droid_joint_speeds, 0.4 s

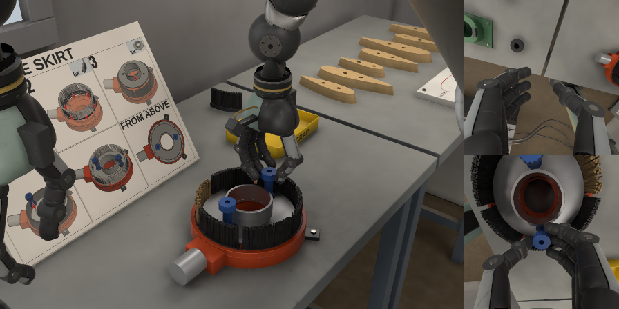R joints 129 5 -131 117 -42 21 -151, 426 -29 94, -1 -1 -100, 97 -22 -1, 25, tips 0 -22 145, 23 14 145, 0 21 147, -23 13 145. L joints -15 137 13 106 -67 40 -143, 464 431 268, 0 0 -100, 0 -100 0, 33, tips 0 27 145, 23 -24 147, 0 -24 147, -23 -24 147. Torso joints 730. Base. Camera 121 671 593, 40 -75 -53, -88 -48 0

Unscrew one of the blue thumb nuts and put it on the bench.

[-0.18, 0.14, 0.23, -0.02, -0.31, -0.08, 1.87, 0.72, 0.000, -0.017, -0.001, 0.000, 0.019, 0.001, 0.000, 0.012, -0.002, 0.000, 0.020, 0.000, 0.00, 0.00, 0.00, 0.00, 0.00, 0.00, 0.00, 0.73, 0.000, 0.000, 0.000, 0.000, 0.000, 0.000, 0.000, 0.000, 0.000, 0.000, 0.000, 0.000, 0.000, 0.000, 0.000, 0.000]
